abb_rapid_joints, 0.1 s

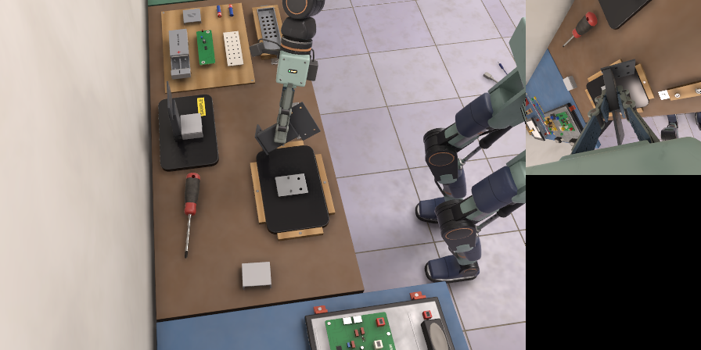R joints -2 49 -2 83 44 46 -26, 647 147 915, 15 49 -86, -4 -87 -50, 17. Torso joints 385. Base. Camera 660 812 1809, 3 -52 -85, -100 -2 -2
MoveAbsJ [-2.4,49.3,-2.0,83.4,44.3,46.3,-25.6], vmax, fine, tool0;
g_MoveTo 17.3;
Set_torso [384.9];
Set_base [0.0,0.0,0.0];

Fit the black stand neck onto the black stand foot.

MoveAbsJ [-3.7,52.5,-4.1,78.4,48.9,54.6,-3.3], vmax, fine, tool0;
g_MoveTo 0.2;
